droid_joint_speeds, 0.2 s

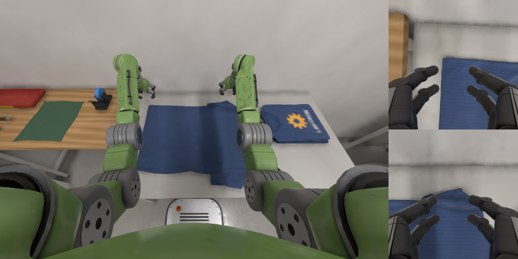R joints 1 27 45 39 148 104 -125, 731 -204 167, 41 1 -91, 3 -100 0, 50, tips 19 -33 146, 18 33 146, -18 33 146, -18 -33 147. L joints 8 27 44 41 40 -114 121, 703 280 165, 32 1 -95, 3 -100 0, 50, tips 19 33 146, 18 -33 146, -18 -33 147, -18 33 146. Torso joints 708. Base. Head 0 58. Camera 104 0 740, 53 0 -85, 0 -100 0

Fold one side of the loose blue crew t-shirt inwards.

[0.00, 0.02, -0.03, 0.02, 0.00, 0.00, 0.00, 0.60, 0.000, 0.000, 0.000, 0.000, 0.000, 0.000, 0.000, 0.000, 0.000, 0.000, 0.000, 0.000, 0.00, 0.00, 0.02, -0.03, 0.00, 0.01, -0.01, 0.61, 0.000, 0.000, 0.000, 0.000, 0.000, 0.000, 0.000, 0.000, 0.000, 0.000, 0.000, 0.000, -0.063, 0.000, 0.000, 0.00, 0.00, 0.00]
